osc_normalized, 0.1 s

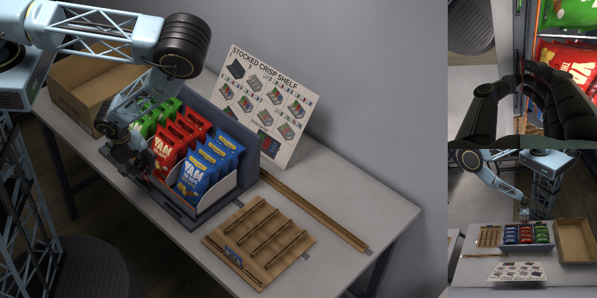R 357 118 87, 17 19 -97, 65 72 25, 0, tips 0 -12 176, 30 9 178, 0 9 178, -30 10 178. Base. Camera 718 -1113 1472, -5 69 -72, 100 7 0

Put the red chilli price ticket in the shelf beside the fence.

[0.000, 0.004, -0.044, 0.000, 0.000, 0.000, 1.00, 0.000, 0.000, 0.000, 0.000, 0.000, 0.000, 0.000, 0.000, 0.000, 0.000, 0.000, 0.000, 0.000, 0.000, 0.000]
